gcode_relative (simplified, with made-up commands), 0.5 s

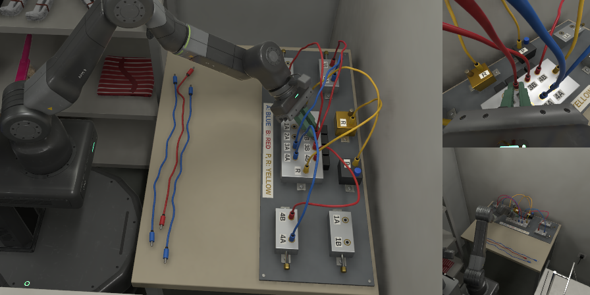R 776 16 861, 60 -39 -70, -54 -84 0, 10. Base. Camera 584 -811 1948, -3 57 -82, 100 5 0

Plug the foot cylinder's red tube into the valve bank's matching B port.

G91 G1 X-2.2 Y0.9 Z-19.5 A1.1 B1.6 C0.1 S0.0
